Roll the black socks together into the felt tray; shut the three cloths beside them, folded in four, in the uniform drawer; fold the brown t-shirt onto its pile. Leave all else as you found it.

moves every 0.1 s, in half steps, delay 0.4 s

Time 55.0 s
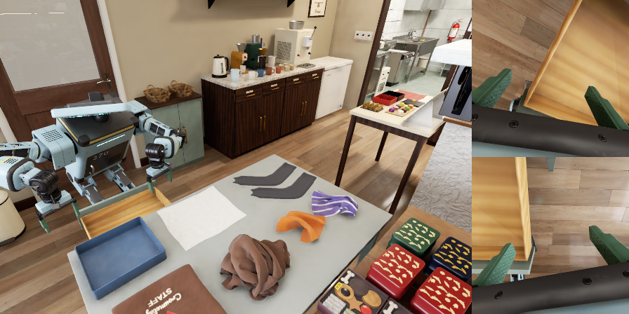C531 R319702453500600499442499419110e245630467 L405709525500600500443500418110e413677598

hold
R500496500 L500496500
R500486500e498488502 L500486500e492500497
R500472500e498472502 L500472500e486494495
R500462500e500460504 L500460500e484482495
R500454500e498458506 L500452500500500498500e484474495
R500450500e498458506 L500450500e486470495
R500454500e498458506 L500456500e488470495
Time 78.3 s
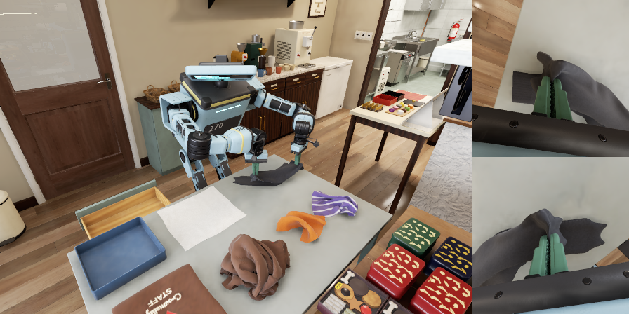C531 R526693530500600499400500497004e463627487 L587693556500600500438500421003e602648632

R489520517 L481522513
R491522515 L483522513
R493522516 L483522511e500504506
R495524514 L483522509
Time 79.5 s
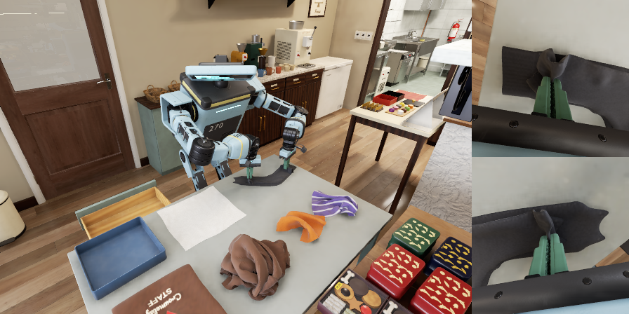C531 R520708542500600500400500497004e466636489 L574708565500600500438500421003e601655638

hold
hold
hold
hold
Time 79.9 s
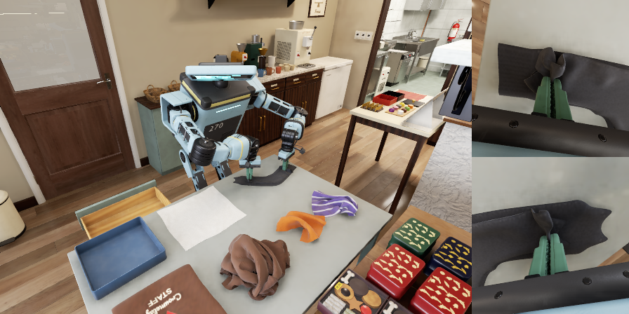C531 R520709542500600500400500497004e467636490 L574709565500600500438500421003e600656638

R500500504 L496500504
R499500508 L493500508
R497500512 L493500510
R495502512500500500514 L493500510500500500514
R493502508500500500507 L497500508500500500507
R492500505500500500512 L501500508500500500511
R490500503 L505500508
R488500501500500500513 L507502511500500500515
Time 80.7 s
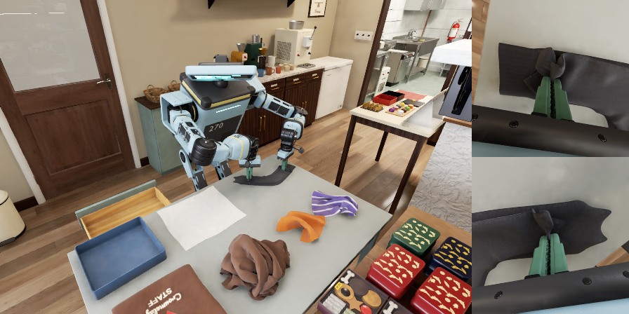C531 R520709544500600500400500497004e467637490 L573709566500600500438500421003e601656639

R486500497 L509502513
R484502497500500500511 L511500513502500500510
R486502499 L511500511
R488500499500500500510 L509500509500500500511
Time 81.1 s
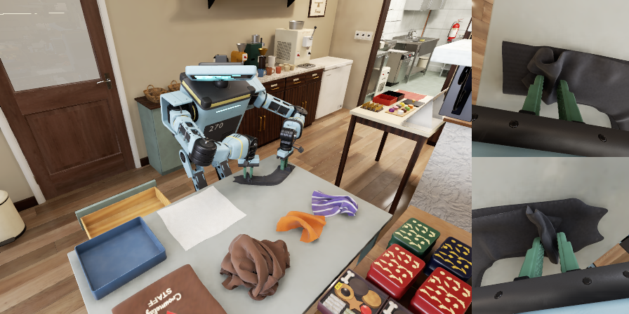C531 R518709545501600500400501497028e466637490 L573709569500600499438500421028e601655641

R488500497 L507500509
R490498497500500502503
R494494500 L502492502
R496486500500500500503 L502480500500500500503
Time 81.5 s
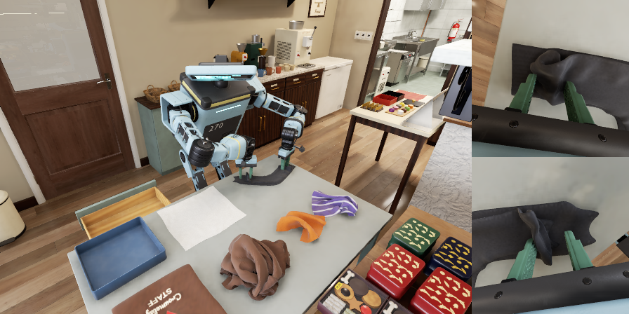C531 R515709544501600500400501497049e464637488 L575709571500600500438500421049e601654644

R496474500 L502464500
R496466500500500500504 L500454500
R496462500 L500448500
R496462500500500500503e498472496 L500448500500500500504
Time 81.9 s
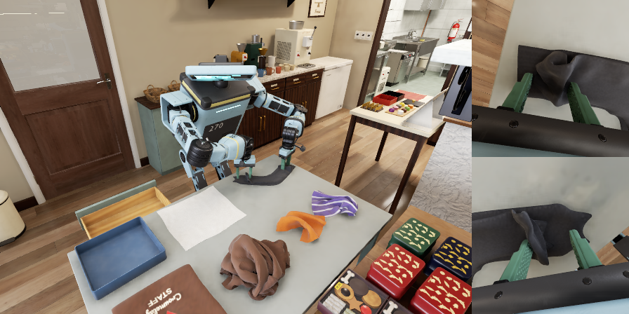C531 R513708544500600500400500497059e463636488 L576708572500600500438500421056e602653645

R496468500 L500456500
R500476500 L500468500
R500488500 L500482500
hold
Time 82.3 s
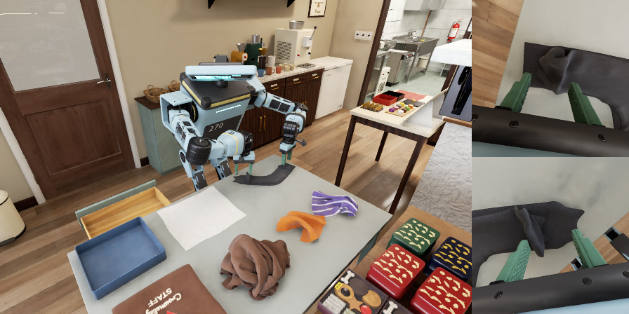C531 R512702544500600500400500497063e462633487 L576699572500600500438500421056e603651644

hold
hold
R504510498500500498503
R508518497500502498506
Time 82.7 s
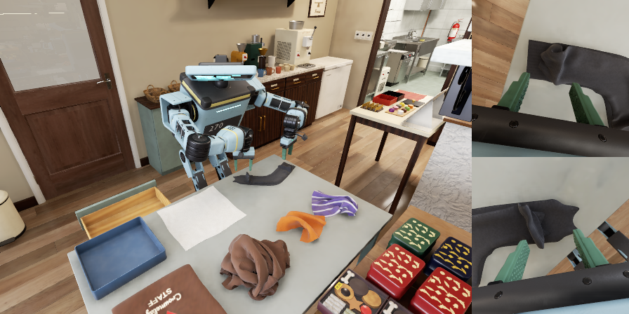C531 R512696544500600500400500497066e462629486 L576691572500600500438500421060e604648644

R510526495500504496500
R512530495500504496503
R510530495500504496500
R506528496498502496500
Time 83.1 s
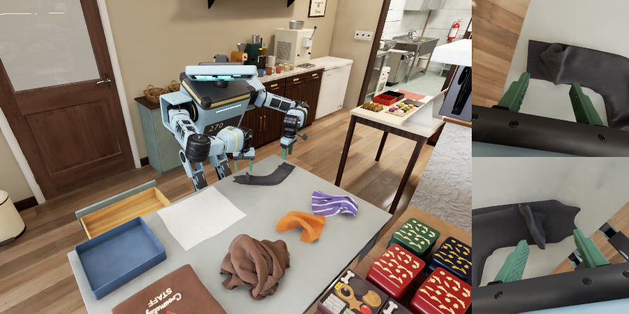C531 R513698544501600500400501497072e462631487 L576691572500600500438500421060e604648644

R502526498
R502522500
R502522500
R500522500
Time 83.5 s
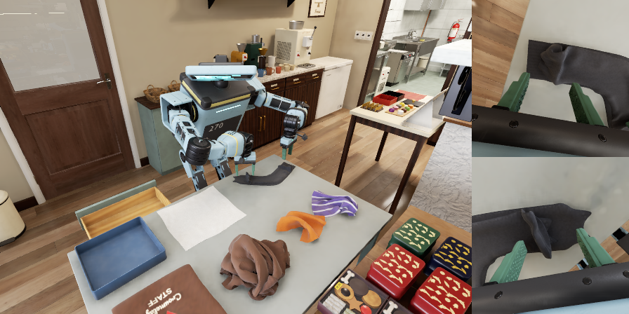C531 R515704543504600500400504500075e462634487 L576691572500600500438500421060e604648644

R498518500e500504500
R500512500 Le502492500
hold
hold
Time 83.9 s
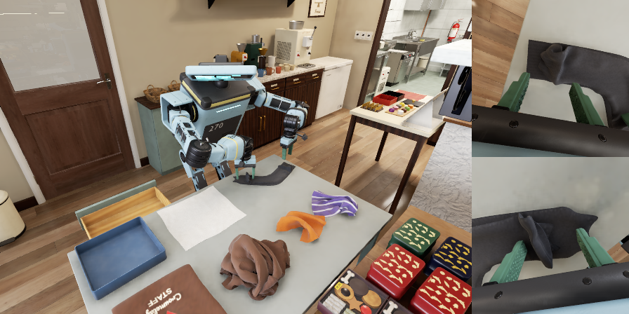C531 R515709543504600499400504500075e462637487 L576691572500600500438500421060e604648644

hold
R500504500500500500490
hold
hold
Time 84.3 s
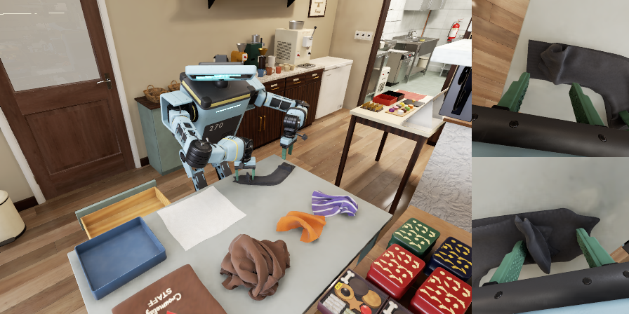C531 R515711543504600499400504500075e462638488 L576691572500600500438500421060e604647644

hold
R500504498502500498491
hold
R500504500500502500500
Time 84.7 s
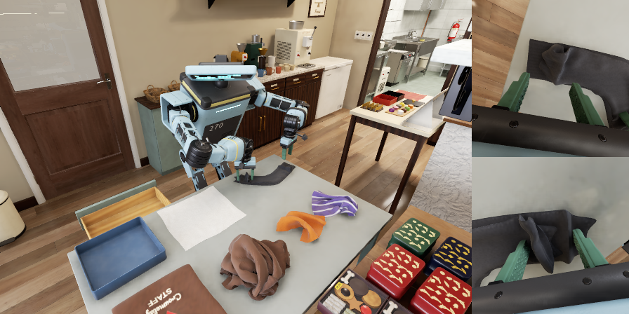C531 R515711543504600499400504500065e462638488 L576691572500600500438500421060e604647644

hold
R500504500500500500490
hold
hold
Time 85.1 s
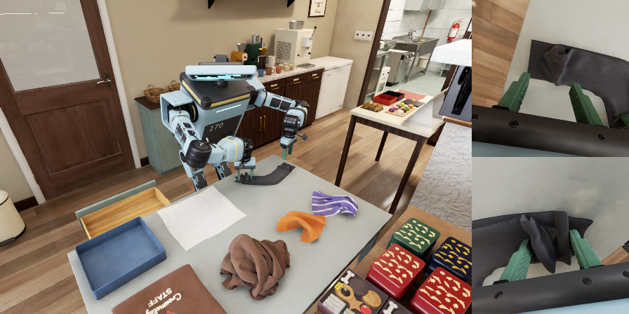C531 R515711543505600500400505500056e462638488 L576691572500600500438500421060e604647644

hold
R498504500500500500491
hold
hold
hold
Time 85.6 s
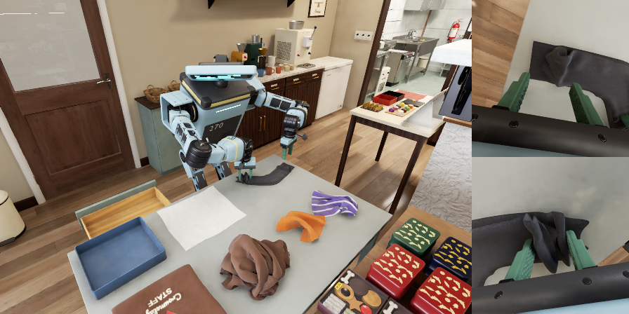C531 R515711543505600500400505500047e462638488 L576691572500600500438500421060e604647644

R498502500500500502490
hold
hold
hold
R500504498500500500491
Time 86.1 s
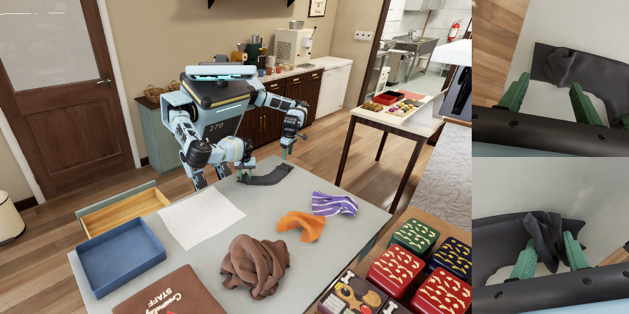C531 R515711543505600500400505500038e462638488 L576691572500600500438500421060e604647644

hold
R498502500500500500497
hold
R498504500500500502493
